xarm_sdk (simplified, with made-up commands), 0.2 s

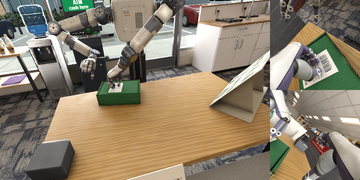R 394 -291 153, 74 -5 -67, 67 11 73, 96, tips 15 -13 123, 21 106 124, 4 106 125, -12 107 121, -27 103 103. L 436 -129 95, -4 0 -100, 3 100 0, 13, tips 16 -32 125, 21 -61 125, 4 -61 125, -13 -62 122, -28 -63 110. Base. Camera 1212 26 528, -85 -4 -53, -1 100 -7
right.set_servo_cartesian([393.8, -290.8, 152.7, 132.5, 6.8, 92.1])
right.set_gripper_position(850)
right.move_thumb(14.8, -12.5, 122.9)
right.move_index(21.2, 105.5, 124.0)
right.move_middle(3.7, 106.3, 125.1)
right.move_ring(-12.2, 107.1, 121.3)
right.move_little(-27.4, 103.3, 102.8)
left.set_servo_cartesian([436.0, -128.6, 94.8, 179.9, -2.2, 178.2])
left.set_gripper_position(119)
left.move_thumb(15.6, -32.3, 124.8)
left.move_index(21.1, -60.8, 125.2)
left.move_middle(4.2, -60.7, 124.9)
left.move_ring(-12.6, -61.8, 121.8)
left.move_little(-28.0, -63.2, 109.5)
base.move(0.0, 0.0, 0.0)

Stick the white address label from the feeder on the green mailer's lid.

right.set_servo_cartesian([409.1, -330.5, 157.3, 136.1, 3.8, 94.9])
right.move_thumb(14.7, -12.6, 123.0)
right.move_index(21.1, 104.8, 124.4)
right.move_ring(-12.2, 106.5, 121.2)
right.move_little(-27.6, 104.7, 102.4)
left.set_servo_cartesian([435.2, -128.2, 90.9, 179.9, 1.4, 177.7])
left.set_gripper_position(114)
left.move_thumb(14.5, -33.3, 123.8)
left.move_index(21.1, -61.1, 125.3)
left.move_middle(4.2, -61.2, 125.6)
left.move_ring(-12.6, -61.7, 121.8)
left.move_little(-27.9, -63.1, 109.5)
base.move(0.1, -0.2, 0.0)
